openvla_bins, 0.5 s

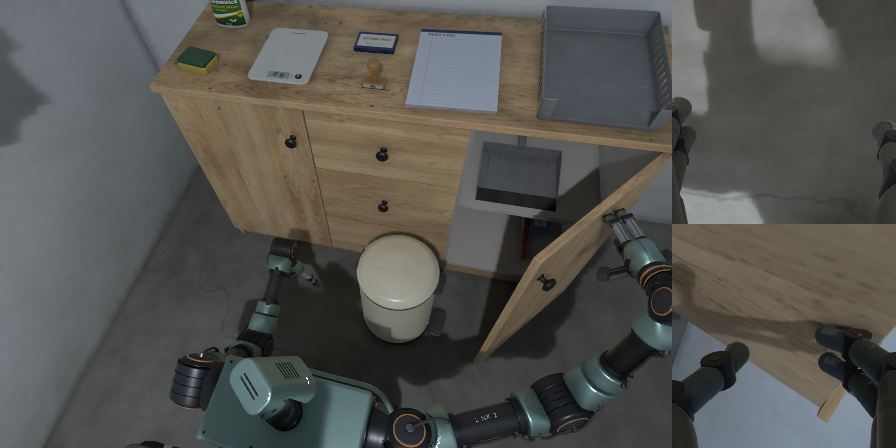R 577 15 901, 9 -50 86, -45 -79 -41, 49, tips 0 -34 146, 12 30 146, -12 33 147. L -143 205 1598, 10 54 84, 96 17 -22, 126, tips 0 75 145, 12 -74 147, -12 -74 147. Camera 1568, -10 -54 -84

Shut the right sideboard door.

94 85 171 125 126 128 103 128 128 128 128 128 128 128 128 128 127 128 128 128 128 128 255 128 128 128 128 128 128 128 128 128
